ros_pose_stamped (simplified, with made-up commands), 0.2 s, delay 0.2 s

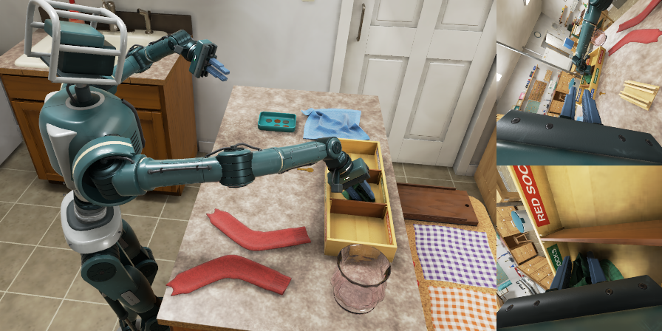R 725 -378 37, 54 -31 -79, -68 39 -62, 30. L 444 44 286, 42 -88 -24, -32 10 -94, 13. Base. Camera 37 -1117 900, 31 72 -62, 92 -38 1
right_pose: {position: {x: 0.7253, y: -0.3779, z: 0.0372}, orientation: {x: -0.474, y: 0.818, z: -0.283, w: 0.165}}
right_gripper: {position: 0.0295}
left_pose: {position: {x: 0.4439, y: 0.0442, z: 0.2864}, orientation: {x: -0.267, y: 0.739, z: -0.615, w: 0.059}}
left_gripper: {position: 0.0129}
base: {forward: 0.0000, left: 0.0000, turn_left: 0.000}

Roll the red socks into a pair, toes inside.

right_pose: {position: {x: 0.7178, y: -0.3742, z: 0.0501}, orientation: {x: -0.473, y: 0.818, z: -0.282, w: 0.164}}
right_gripper: {position: 0.0750}
left_pose: {position: {x: 0.4438, y: 0.0442, z: 0.2864}, orientation: {x: -0.268, y: 0.739, z: -0.615, w: 0.059}}
base: {forward: 0.0001, left: 0.0002, turn_left: 0.000}
